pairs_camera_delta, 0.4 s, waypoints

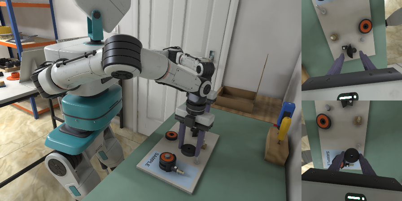R 148 186 751, -4 90 43, 80 29 -53, 59. L 225 98 947, -4 90 43, -81 -28 52, 62. Base. Camera 1372, 4 -90 -43

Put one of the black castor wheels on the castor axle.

R: position x=+40 y=+5 z=+11 rotation rx=+0.1 ry=-0.4 rz=-0.2 grip=-10 | L: position x=+0 y=+0 z=+0 rotation rx=-0.2 ry=+0.0 rz=+0.1 | base forward=+0 left=+0 turn_left=+0.0
